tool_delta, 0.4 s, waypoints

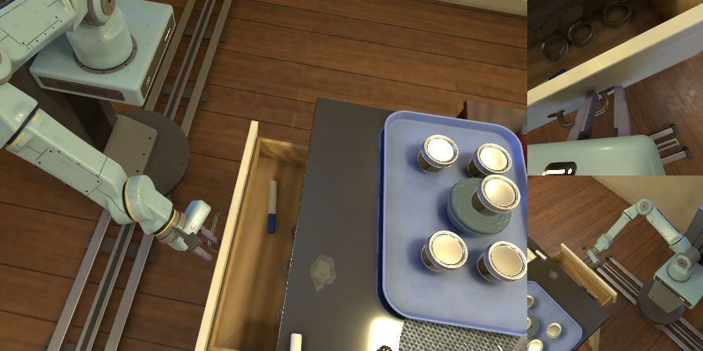R -72 837 244, 70 63 -34, -44 0 -90, 25. Camera 922, 5 89 46, 100 -5 0

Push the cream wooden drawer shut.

R560473575511507492501
